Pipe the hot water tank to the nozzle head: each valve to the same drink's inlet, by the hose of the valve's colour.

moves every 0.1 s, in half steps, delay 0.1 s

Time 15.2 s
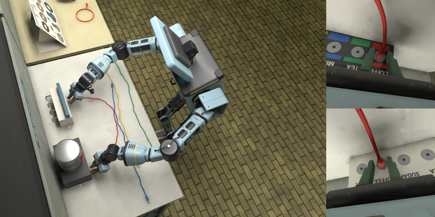C561 R396920482446581477539500408030e472874556 L447921369449583477540500409030e550856382

R527468512 L517476505
R539464520500506500500 L534464504
R548470525500514500500 L550462500
R543480524499524499500 L548472493500488500500
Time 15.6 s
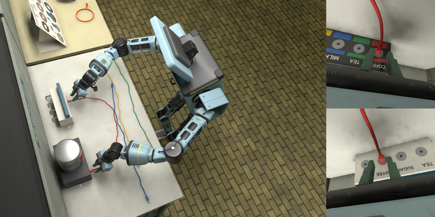C561 R403914485445581478536500407030e472874562 L453915370449583477541500409030e554853378

R533490523500532497500 L541486486500476500500
R533498523500536497500 L542496482500472500500
R539502526500538497500 L551498474500470500500
R543502530501538499500 L558500473500470500500
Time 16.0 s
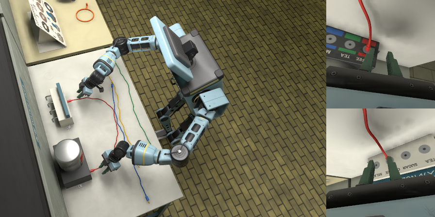C561 R413912491442582494509499400030e473875566 L464912366454582467558500419030e564849372

R545500528501536499500 L561500472499472499500
R545502528499536499500 L561502472499472499500
R543504527499536499500e497494500 L560502474500470500500
R543506530500536497500e492478500 L560504474500470500500
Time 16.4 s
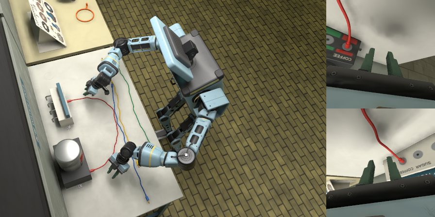C561 R422912496443582508484498401030e474877566 L476913360461582458573499431030e570849369

R545504528500538497500e490472499 L561504472500472500500
R546506527500538497500e491474497 L561504472500472500500
R546506527500536497500e493476496 L560504474499470499500
R545506528500536497500e493476496 L559506475499470499500
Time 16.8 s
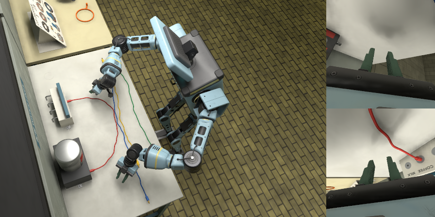C561 R431913503448582523457499410030e472872566 L490913354471582450586500449030e578849366

R545508528500538497500e493476496 L559508475500472500500
R548508528500538497500e493476496 L561508475500472500500
R548506525501536499500e494476495 L561506475500470500500
R546508527501536499500e496478496 L561508475500470500500
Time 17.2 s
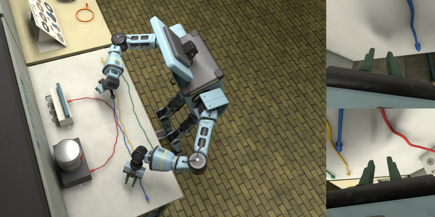C561 R442914509457583537434499425030e470866566 L503915349483582445595500470030e584849364

R548510525499538499500e494478497 L561510475500472500500
R549510527499538499500e496478499 L561510475500472500500
R548508525500538497500e497478500 L560508477499472499500
R546508524500536497500e497480500 L556506478499472499500
